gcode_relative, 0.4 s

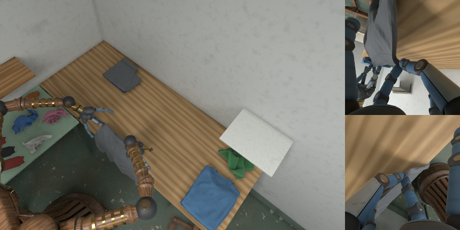R 699 -162 931, 10 0 -99, -99 14 -10, 0, tips 0 -9 181, 129 0 171, 1 7 182, -115 0 177. L 698 203 931, 27 -67 -69, 24 75 -62, 0, tips 0 3 178, 116 0 177, -1 -15 176, -116 0 177. Base. Camera 364 -648 2520, 41 28 -87, 64 -76 6

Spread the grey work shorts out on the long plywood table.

T1 G91 G1 X12.1 Y0.0 Z-5.4 A0.0 B0.2 C-0.5 S0.3
T2 G91 G1 X12.0 Y-0.1 Z-5.4 A0.5 B1.3 C0.2 S0.0
